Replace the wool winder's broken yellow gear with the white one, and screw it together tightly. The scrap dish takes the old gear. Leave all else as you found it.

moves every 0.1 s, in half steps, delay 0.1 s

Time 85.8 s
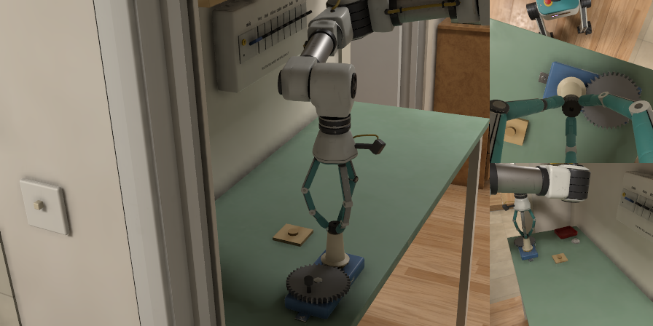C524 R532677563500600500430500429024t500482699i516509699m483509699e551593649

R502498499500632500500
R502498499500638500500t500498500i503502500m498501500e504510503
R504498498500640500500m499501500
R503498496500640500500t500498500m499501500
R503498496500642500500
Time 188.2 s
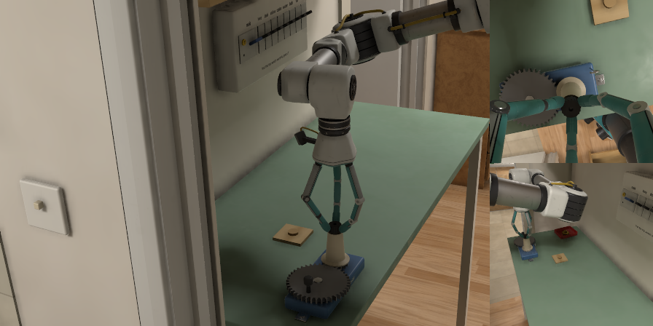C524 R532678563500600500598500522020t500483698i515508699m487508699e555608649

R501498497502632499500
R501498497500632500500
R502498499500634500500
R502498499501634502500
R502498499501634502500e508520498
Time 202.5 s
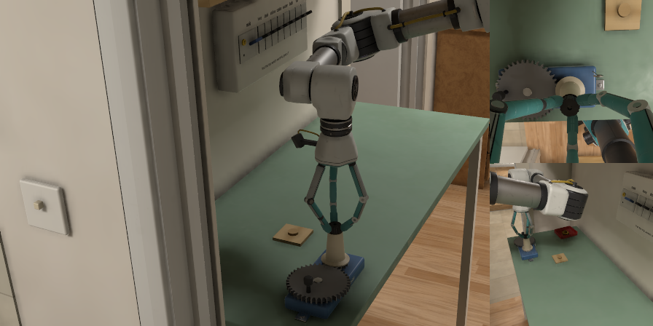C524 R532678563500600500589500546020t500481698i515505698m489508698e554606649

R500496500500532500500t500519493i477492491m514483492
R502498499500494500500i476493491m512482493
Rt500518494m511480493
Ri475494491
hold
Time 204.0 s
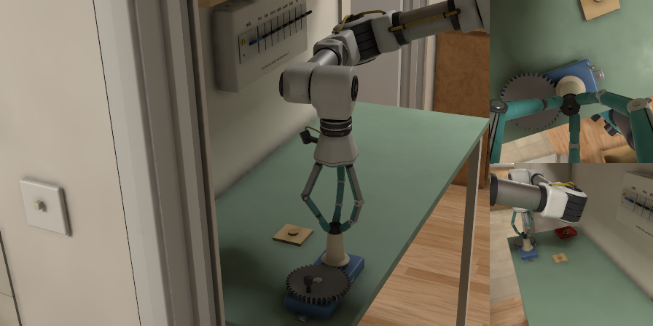C524 R532678563500600500597500523019t500482698i516503698m492510697e555608649

hold
Rt501525491i465495486m513467487
Rt501524491i467493486m515470487
Rt501511497i484497495m509489496
Rt500499500i500500501m500500501
Ri501501500m499500500
Rt500498500i501501500m498500500
Ri501502499m498500499
Rt500498500i502502500m497500500
Rt500489501i508507501m485505501
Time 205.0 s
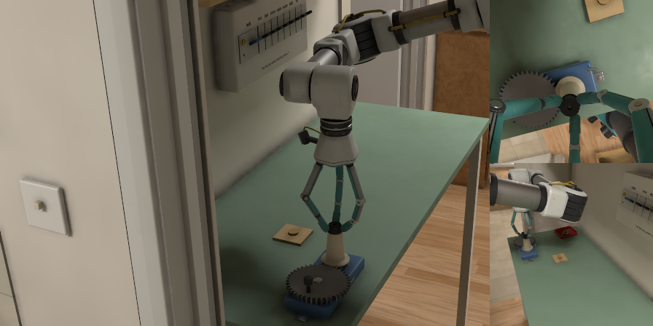C524 R532678563500600500597500525024t500479698i518505698m490512698e555607649

Rt500482501i513510501m480507501
Rt500487501i511510501
Rt500496500
hold
Ri501501500
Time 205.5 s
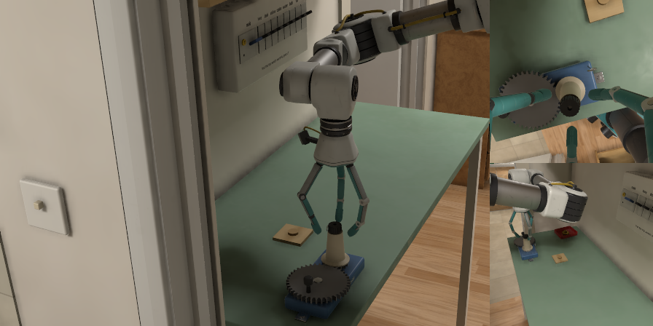C524 R532678563500600500597500525059t500463699i531517699m470518699e555607649

R503496496
hold
R504478498
R504452498
R514430504496500509500
R528426510491500521500
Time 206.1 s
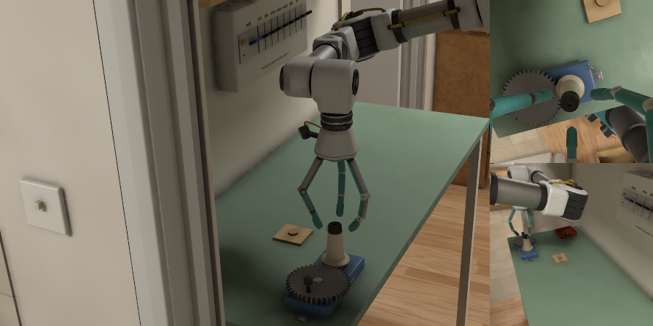C524 R532674563500600500597501525060t500464699i532517699m469519699e554606649

R544440517486500533500
R553456521484500541500
R553470521480500543500
R555476520480500543500
R552480519483500539500
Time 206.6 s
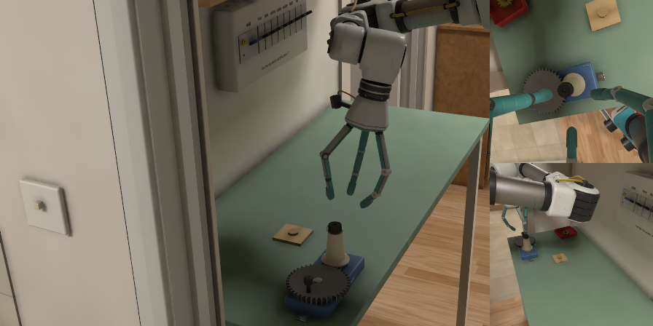C524 R539663566474596488593529523060t500464699i532518699m469519699e559602661

R548482517485500535500
R534486511489500526500
hold
R506496499
hold
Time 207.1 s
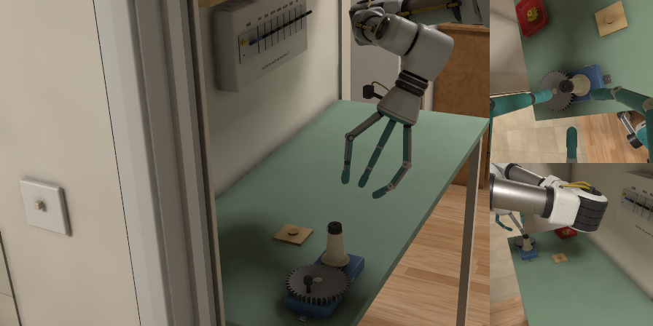C524 R546659569454587480585549520060t500464699i532518699m469519699e566603671

R503498496500500500500
hold
R504498498
hold
hold
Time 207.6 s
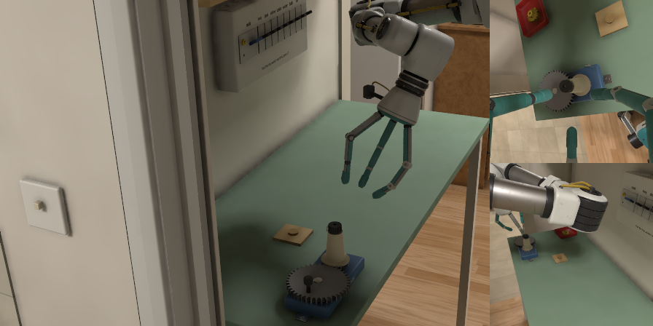C524 R546659569454587480585549520060t500464699i532518699m469519699e566603671

hold
hold
hold
hold
hold
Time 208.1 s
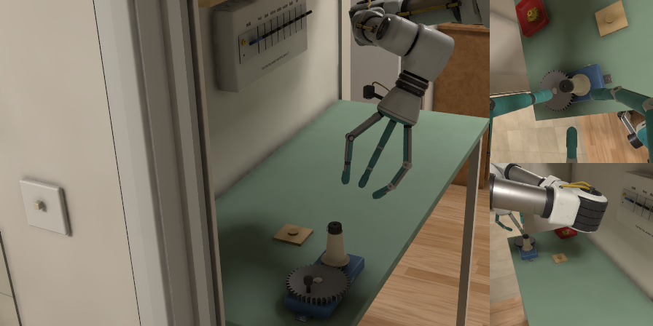C524 R546660569454587480585549520060t500464699i532518699m469519699e566603671

done
